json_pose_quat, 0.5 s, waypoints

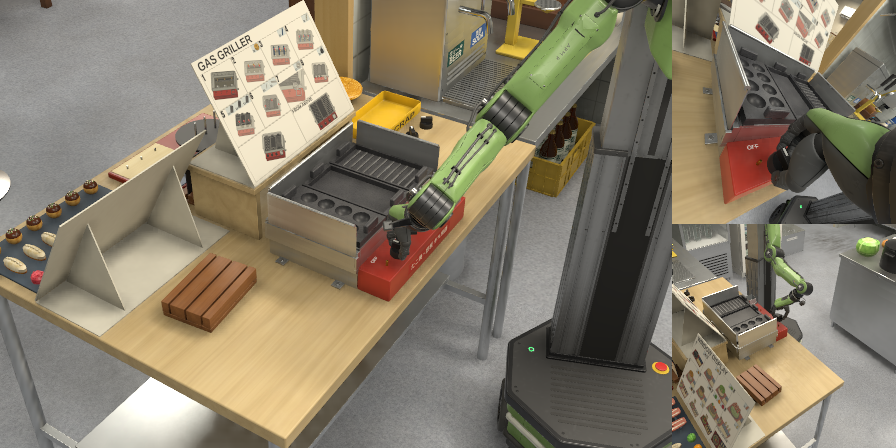R 371 -544 926, -7 -4 -100, -90 -42 8, 29, tips 15 24 124, 24 68 125, 6 69 125, -10 43 55. Base. Camera 1734 -398 2008, -78 -16 -60, -20 98 0
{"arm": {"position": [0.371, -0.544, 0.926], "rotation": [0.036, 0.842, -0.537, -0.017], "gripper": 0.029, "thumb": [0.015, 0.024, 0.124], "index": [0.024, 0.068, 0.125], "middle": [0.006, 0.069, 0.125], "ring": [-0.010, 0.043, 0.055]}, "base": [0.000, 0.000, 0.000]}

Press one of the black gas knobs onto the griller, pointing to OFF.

{"arm": {"position": [0.373, -0.550, 0.920], "rotation": [0.029, 0.834, -0.551, -0.018], "gripper": 0.014, "thumb": [0.016, 0.048, 0.117], "index": [0.022, 0.056, 0.122], "middle": [0.006, 0.056, 0.121], "ring": [-0.010, 0.043, 0.056]}}
